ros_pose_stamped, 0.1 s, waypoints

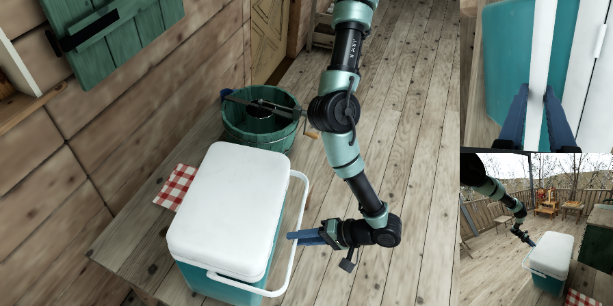R 387 24 235, 16 -79 -60, 10 -59 80, 22. Camera 812 106 1055, -57 -35 -74, -47 88 -6
pose: {position: {x: 0.3870, y: 0.0240, z: 0.2353}, orientation: {x: 0.889, y: 0.083, z: 0.048, w: 0.447}}
gripper: {position: 0.0216}

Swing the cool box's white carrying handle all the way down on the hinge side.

pose: {position: {x: 0.3871, y: 0.0239, z: 0.2213}, orientation: {x: 0.890, y: 0.083, z: 0.049, w: 0.445}}
gripper: {position: 0.0193}
